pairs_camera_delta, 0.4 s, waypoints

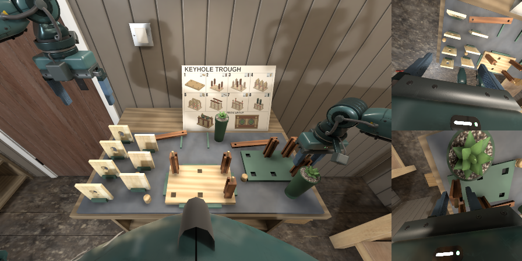R 365 105 528, 0 71 71, -100 0 0, 42. L -294 -84 432, 0 71 70, 100 0 0, 110. Base. Head 0 45. Camera 556, 0 -71 -71

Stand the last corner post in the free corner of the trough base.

R: position x=+0 y=+0 z=+0 grip=-39 | L: position x=+0 y=+0 z=+0 | base forward=+0 left=+0 turn_left=+0.0
